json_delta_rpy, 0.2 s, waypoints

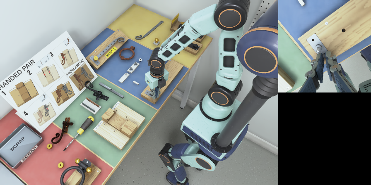R 308 98 43, 0 0 -100, -22 -97 0, 8. Base. Camera -68 633 1045, 37 -41 -83, -74 -67 -1

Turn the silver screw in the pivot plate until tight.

{"arm": {"position": {"x": 1.6, "y": 2.7, "z": 0.0}, "rotation": {"roll": 0.0, "pitch": 0.0, "yaw": -24.0}, "grip": 0.00}, "base": {"forward": 0.0, "left": 0.2, "turn_left": 0.0}}
